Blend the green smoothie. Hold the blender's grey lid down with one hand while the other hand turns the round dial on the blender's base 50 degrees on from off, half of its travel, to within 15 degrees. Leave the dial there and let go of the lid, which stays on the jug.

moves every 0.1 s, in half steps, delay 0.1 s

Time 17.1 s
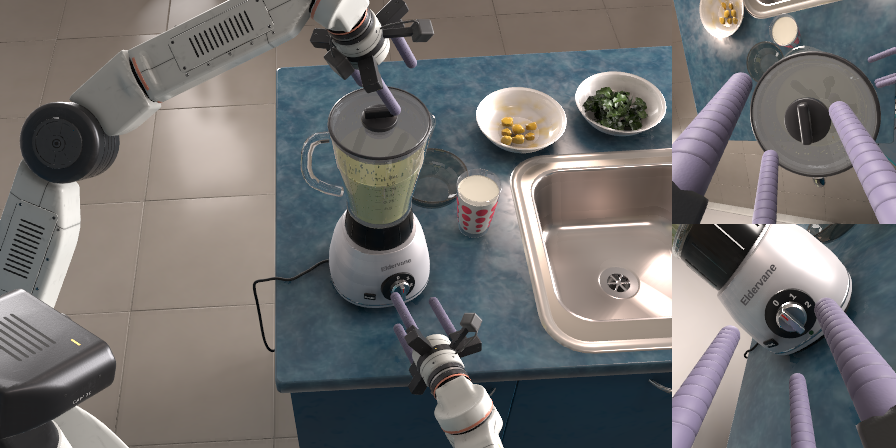C551 R518817461470520593595500531074e546788305 L512724499534591525514521403076e403701453

L498498498
hold
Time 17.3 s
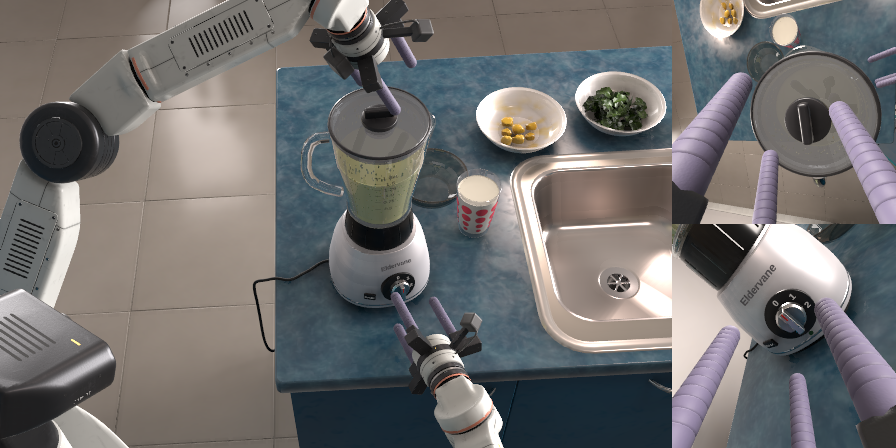C551 R518817461470520593595500531074e546788305 L512724499534591525514521403076e403701453

hold
L494498500
R496496498 L492498500
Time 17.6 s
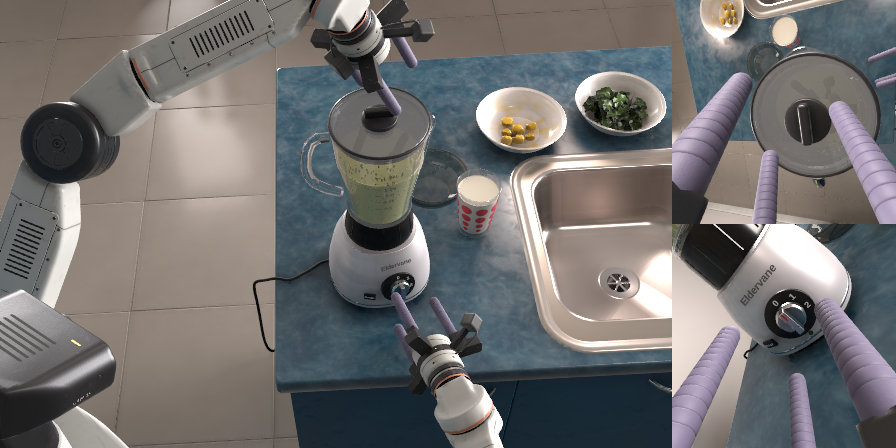C551 R518817461470520593595500530074e546788305 L512724499534591525514521403076e403701453

hold
R496496500
